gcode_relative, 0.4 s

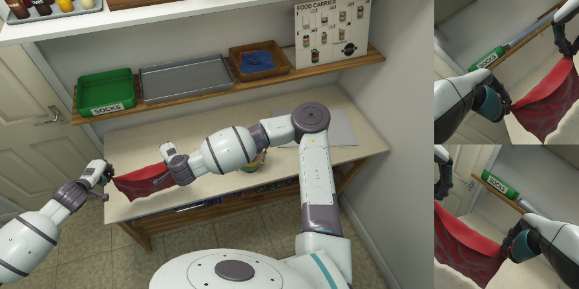R 653 90 1117, 27 4 -96, 95 15 27, 0, tips 21 55 152, 31 64 154, 5 64 154. L 648 350 1118, 27 -6 -96, -94 21 -28, 0, tips 20 -54 150, 30 -71 154, 6 -63 151. Base. Camera 46 22 2036, 57 -13 -81, -26 -97 -2

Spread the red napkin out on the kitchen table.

T1 G91 G1 X-29.9 Y-12.5 Z-3.0 A-0.6 B2.6 C0.3 S0.0
T2 G91 G1 X-27.2 Y-11.4 Z-0.3 A0.7 B2.7 C0.0 S0.0
